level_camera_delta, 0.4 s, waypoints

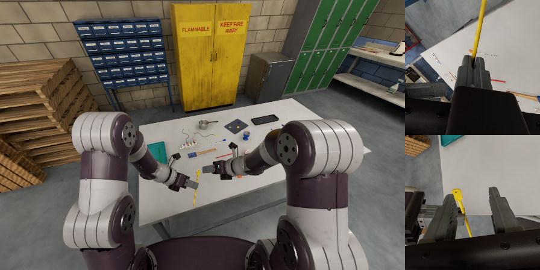R 32 569 376, -63 69 35, 78 54 31, 45. L -37 620 330, 69 71 9, -64 55 53, 5. Base. Camera 811, 0 68 73, 100 0 0

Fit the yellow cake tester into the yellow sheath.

R579500531524520491500 L461513536520528508495 B500500500
